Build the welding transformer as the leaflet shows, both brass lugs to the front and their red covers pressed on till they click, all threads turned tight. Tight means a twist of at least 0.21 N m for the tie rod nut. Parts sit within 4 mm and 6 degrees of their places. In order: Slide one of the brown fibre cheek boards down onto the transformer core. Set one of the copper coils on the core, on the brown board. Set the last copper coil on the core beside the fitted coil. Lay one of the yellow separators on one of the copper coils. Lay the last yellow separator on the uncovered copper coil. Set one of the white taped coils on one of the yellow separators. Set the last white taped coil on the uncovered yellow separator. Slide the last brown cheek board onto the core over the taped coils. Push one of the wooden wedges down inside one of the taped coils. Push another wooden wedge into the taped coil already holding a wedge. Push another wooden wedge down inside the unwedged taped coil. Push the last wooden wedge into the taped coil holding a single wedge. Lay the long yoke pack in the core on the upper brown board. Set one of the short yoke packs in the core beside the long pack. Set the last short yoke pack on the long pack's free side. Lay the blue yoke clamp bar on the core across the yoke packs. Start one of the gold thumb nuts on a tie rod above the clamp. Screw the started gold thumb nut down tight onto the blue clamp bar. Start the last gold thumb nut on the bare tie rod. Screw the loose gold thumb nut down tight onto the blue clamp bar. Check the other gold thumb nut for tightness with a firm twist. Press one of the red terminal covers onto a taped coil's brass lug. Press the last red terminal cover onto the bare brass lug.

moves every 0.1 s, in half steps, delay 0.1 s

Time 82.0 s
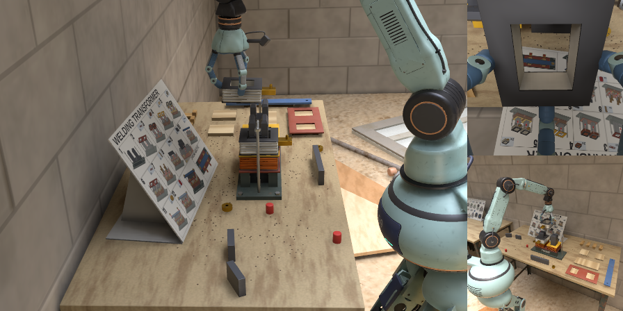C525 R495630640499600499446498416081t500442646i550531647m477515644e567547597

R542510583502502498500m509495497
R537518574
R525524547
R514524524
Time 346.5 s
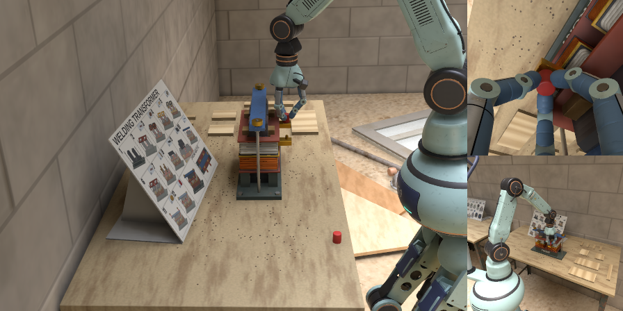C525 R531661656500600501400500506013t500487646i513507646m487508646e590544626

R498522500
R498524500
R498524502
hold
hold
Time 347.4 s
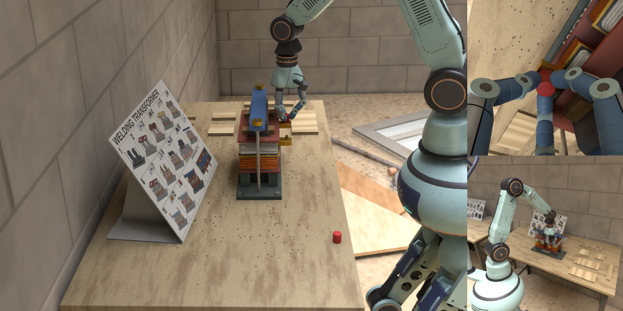C525 R531662656500600501400500506013t500487646i513507645m487507645e590544626

hold
hold
R498496500
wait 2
R500496502t500514493i483490490m518490490
R500494502t500505498i494496497m506497497
Rt500499500i501500500m499500500
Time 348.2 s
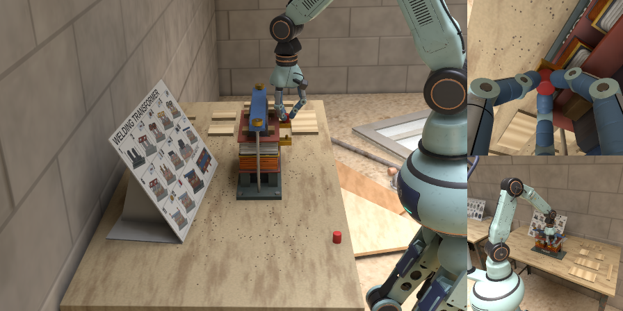C525 R530661656500600500400500506013t500486646i513507646m487507646e591544626

Rt500497500i502502500m497501500
Rt500495499i503503499m496502499
Rt500489500i508506500m491505500
Rt500491500m493504500
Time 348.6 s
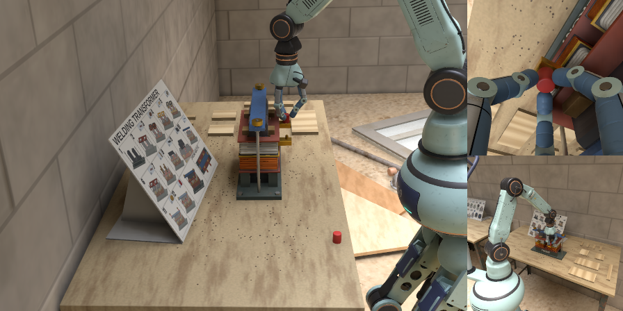C525 R530661657500600501400500506021t500482646i516509646m484509646e591544626

Ri505503501m495503501
R500500498t500497500i504502500m497502500
R501482496t500498500
R503462490m498502500
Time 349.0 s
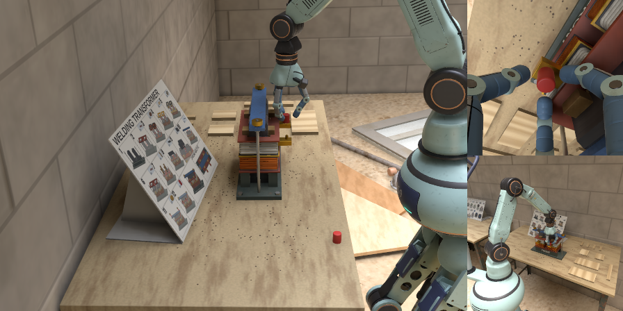C525 R530661656500600501400500506036t500474646i522513647m478512646e591544626

R508464458
R515478421
R519496394
R524512382
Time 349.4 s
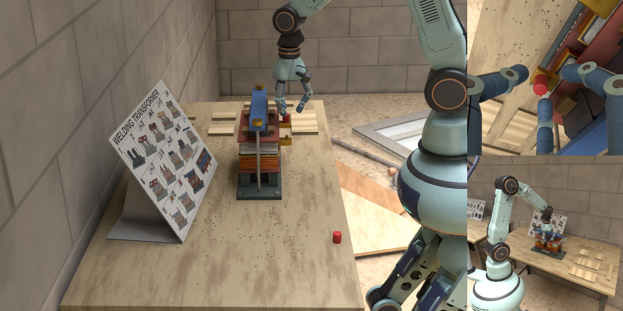C525 R532654648500600501400500506040t500472646i524514646m476514646e598541621

R527522377
R527528375
R527534375
R529536375496500499500
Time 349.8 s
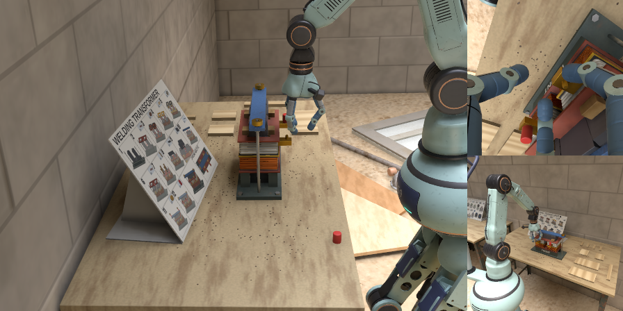C525 R539659618500600502400500506040t500472646i524514646m476514646e603539614

R527540377
R525544379
R526546381
R524546382
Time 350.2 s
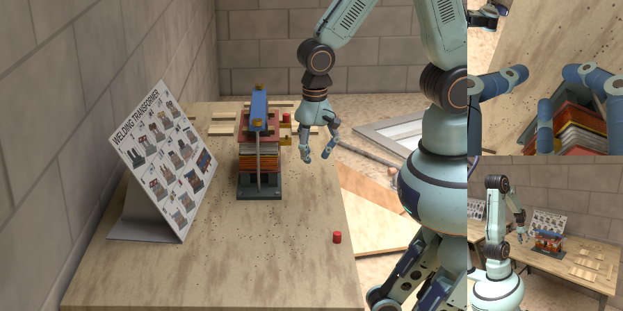C525 R545668592500600501400500506040t500472646i524514646m476514646e598541607

R521548380
R521550380
R522552384
R519552392496500501500
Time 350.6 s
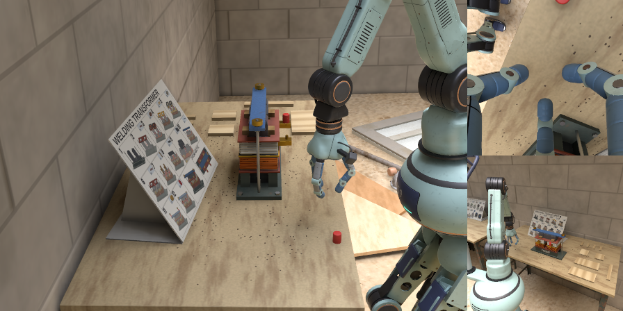C525 R550678566500600502400500506040t500472646i524514646m476514646e590546594

R515546419
R507540451
R503526477
hold
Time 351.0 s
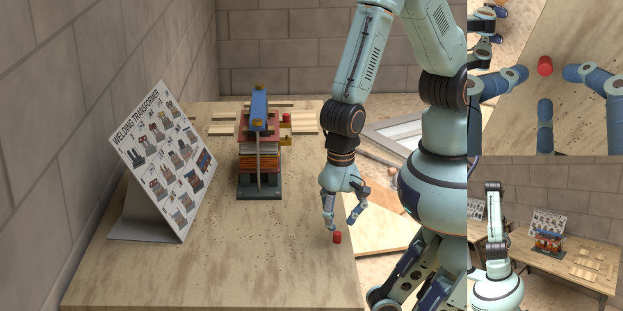C525 R552687551500600501400500506040t500472646i524514646m476514646e585552585

hold
hold
R499512506
R500526512
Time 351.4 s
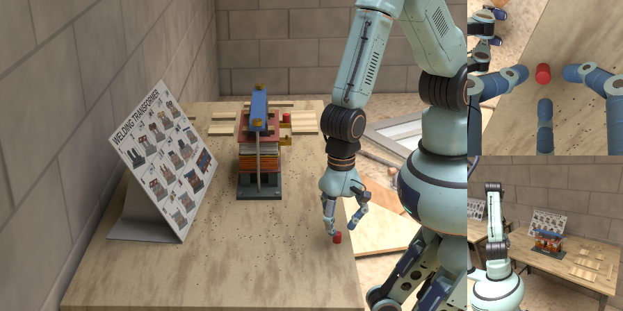C525 R553688551500600500400500506040t500472646i524514646m476514646e585552585

R499530510
R499528504
R500518502
R500506500
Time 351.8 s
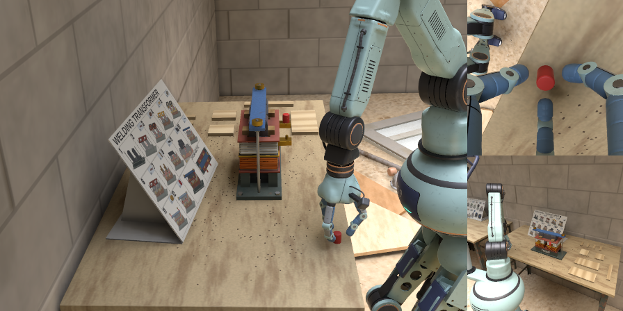C525 R552693553500600500400500506040t500472646i524514646m476514646e581555583

hold
hold
Rt500511500i490494500m509494500
hold
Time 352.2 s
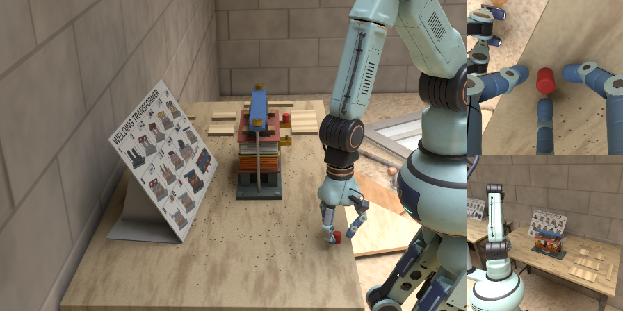C525 R552694553500600500400500506037t500474646i523513647m477513646e581555582

Rt500512500i490494500m510494500
Rt500505500i493496500m509495500
Rt500505500m504498500
Rt500501499i498499499m501500499
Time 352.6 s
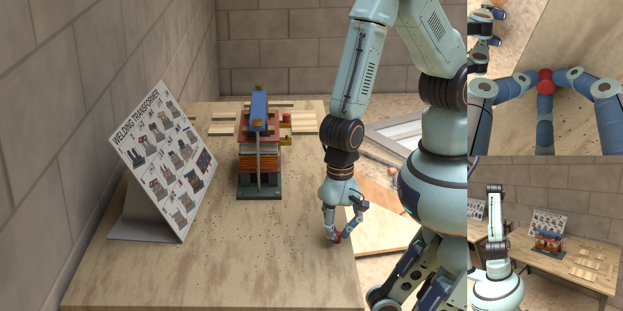C525 R552694553500600500400500506016t500484647i515508648m486508647e581555583

R500500500500500498500t500508496i490494494m509495494
Rt500515492i481489488m518490489
Rt500519489i476486483m523487484
Rt500518490
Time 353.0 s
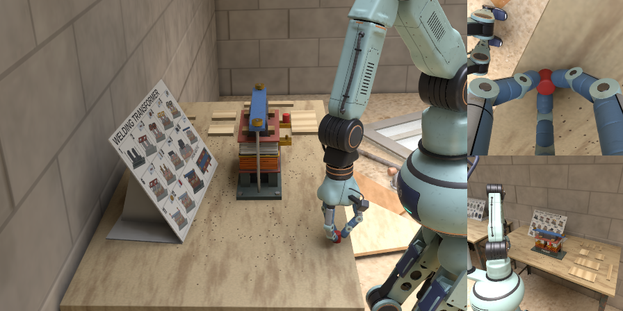C525 R552694553501600500400501506014t500486646i514508646m487507646e581555583

Rm522488485
hold
hold
R499482504
R496462513
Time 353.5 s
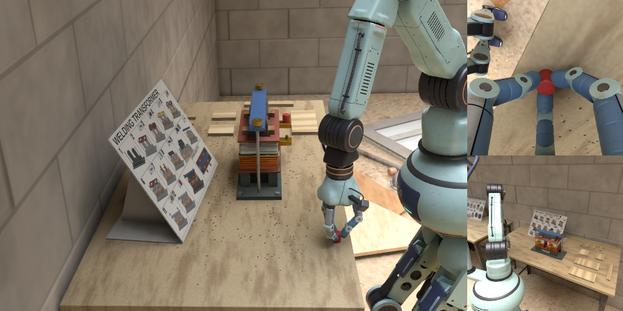C525 R552694553501600500400501506013t500487646i513508646m487507645e581555583

R489444538
R483438563
R475436582
R471438591
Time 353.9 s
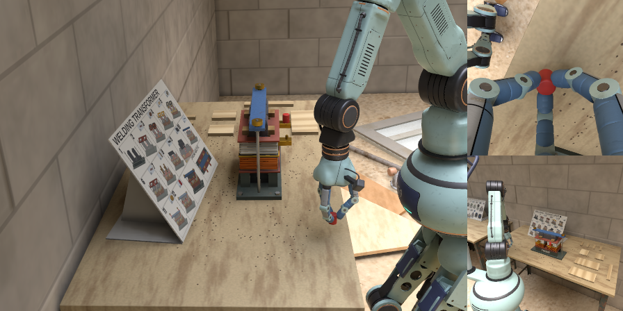C525 R550682563501600499400501506013t500487646i513508646m487507645e589547595

R471438593
R470436589502500502500
R468436587
R466438590
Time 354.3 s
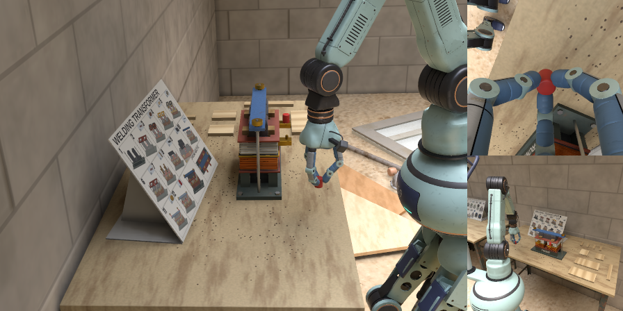C525 R543668582500600499400500506013t500487646i513508646m487507645e598541607

R467444596
R466452600
R466462604
R467474608
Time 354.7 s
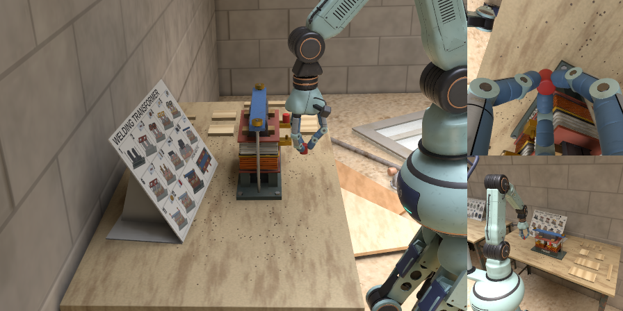C525 R536656603500600499400500506013t500487646i513508646m487507645e602539613

R470486601
R474496590
R483506565
R489514538
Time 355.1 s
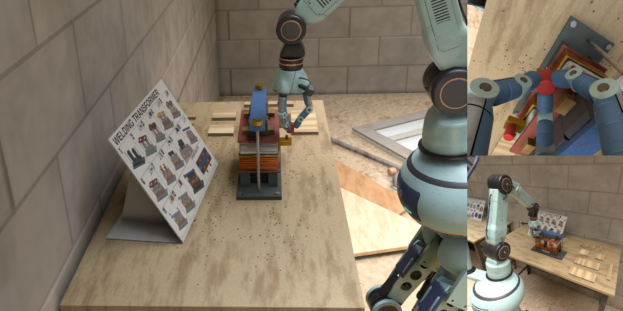C525 R530653623500600499400500506013t500487646i513508646m487507645e599540616

R494512515
R499504504
Rm521488486
hold
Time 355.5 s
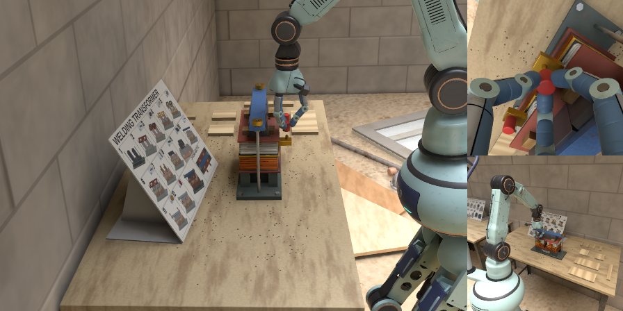C525 R529655627500600499400500506013t500487646i513508646m487507645e597541617

R500502500502500500500
R500512500
R500520502502500500500
R500524502
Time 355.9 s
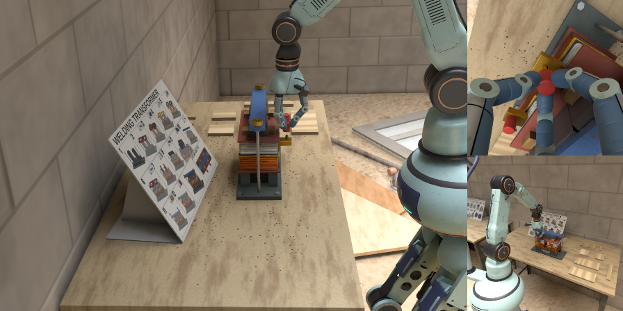C525 R529656627500600500400500506013t500487646i513508646m487507645e597541617

R500522500
R502514500
hold
hold
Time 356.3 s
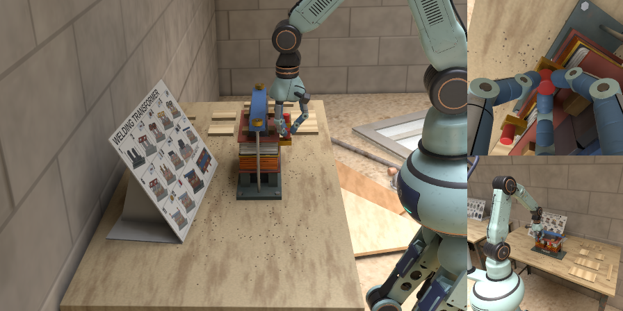C525 R529660627500600501400500506013t500487646i513508646m487507645e594542617

hold
R498506500
R500512500
R500514500
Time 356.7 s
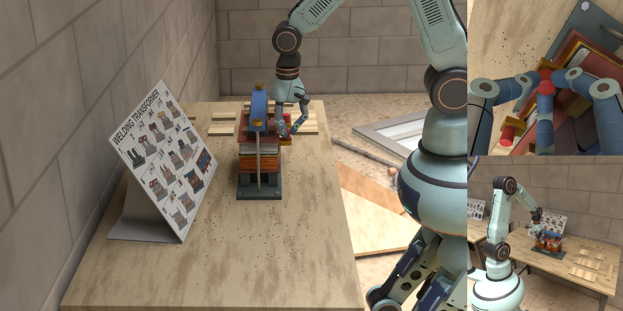C525 R529661627500600501400500506013t500487646i513508646m487507645e594542617

R500516500
R500522500
R500524500
hold
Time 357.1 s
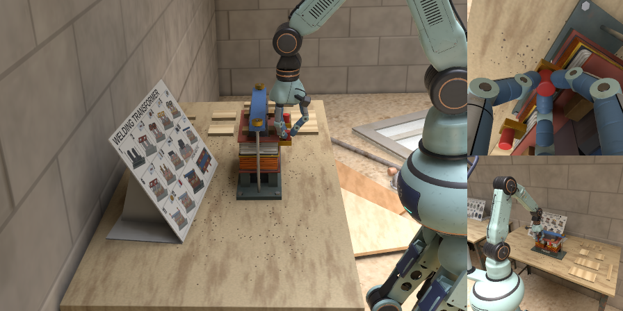C525 R529662627500600501400499506013t500487645i513507645m487507645e593542617

hold
hold
R500514500
R500508500
R500502500
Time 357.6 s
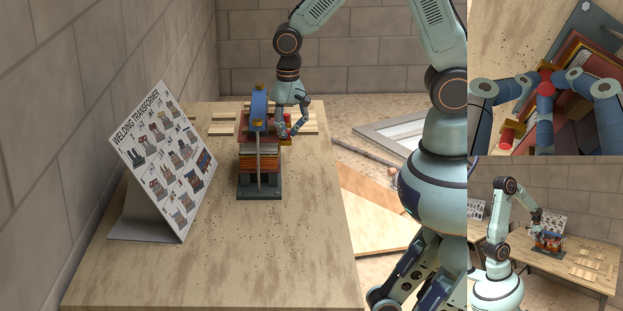C525 R529662627500600501400500506013t500487645i513508645m487507645e593542617

R500498500
R500498500
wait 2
R500498500t500509496i488493494m512493494
R500496500t500501500i499500500m501500500
Rt500498500i502501500m498501500
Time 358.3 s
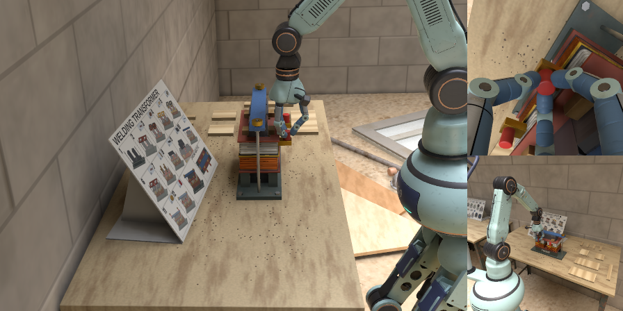C525 R529661627500600501400500506014t500486646i513508646m487507646e594542617

Rt500496499i503502499m497502499
Rt500491499i507504499m493504499
Rt500490500i508505500m492505500
Rt500493501i506503501m494504501
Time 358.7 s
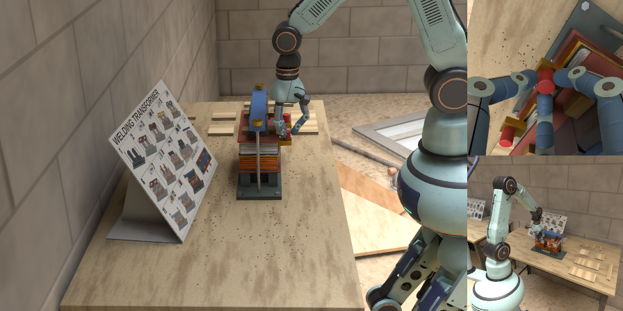C525 R529661627500600501400500506022t500482645i517510645m484509645e594542617

Rt500495501i505503501m495503501
R502480500t500485501i514508501m487508501
R506456499t500474501i528516500m477513501
R520428499t500476500i523513500m479512500
